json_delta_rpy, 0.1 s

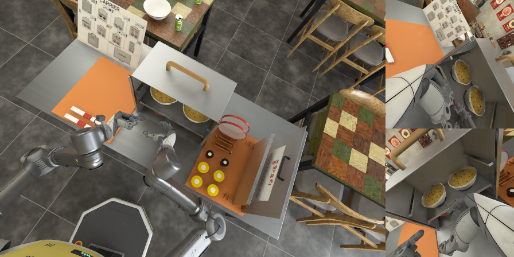R 630 -98 247, 33 80 -50, 74 -55 -39, 75, tips 11 4 134, 26 94 136, 7 97 135, -11 43 72. L 633 -37 286, 43 -86 -28, -65 -51 56, 0, tips 22 -47 87, 19 -51 134, 7 -47 80, -11 -44 72. Base. Camera 362 -209 1077, 37 -5 -93, 29 -94 17

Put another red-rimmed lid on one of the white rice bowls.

{"right": {"position": {"x": -1.9, "y": -4.4, "z": -4.6}, "rotation": {"roll": -5.4, "pitch": -0.2, "yaw": 3.9}, "grip": 0.54, "thumb": {"thumb_x": 0.9, "thumb_y": 3.2, "thumb_z": 0.0}, "index": {"index_x": 0.0, "index_y": -3.7, "index_z": -0.1}, "middle": {"middle_x": 0.0, "middle_y": -3.0, "middle_z": 0.0}}}
